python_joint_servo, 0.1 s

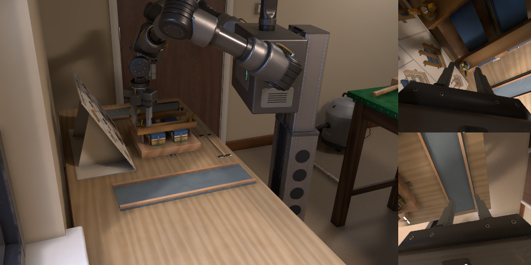R joints 127 45 -125 114 -72 20 -37, 479 -339 163, 0 1 -100, 21 -98 -1, 44. L joints 120 10 -127 101 -54 23 -122, 525 117 123, 0 0 -100, -86 50 0, 47. Torso joints 716. Base. Camera 495 1386 661, -13 -90 -42, -99 13 2
right.servo_j([2.209, 0.777, -2.180, 1.990, -1.263, 0.349, -0.650])
right.gripper.move(0.044)
left.servo_j([2.098, 0.176, -2.222, 1.761, -0.938, 0.409, -2.122])
left.gripper.move(0.047)
torso.move(0.716)
base.move(0.000, 0.000, 0.000)

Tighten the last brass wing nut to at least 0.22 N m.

right.servo_j([2.209, 0.776, -2.179, 1.990, -1.263, 0.349, -0.648])
left.servo_j([2.134, 0.203, -2.204, 1.750, -0.977, 0.454, -2.038])
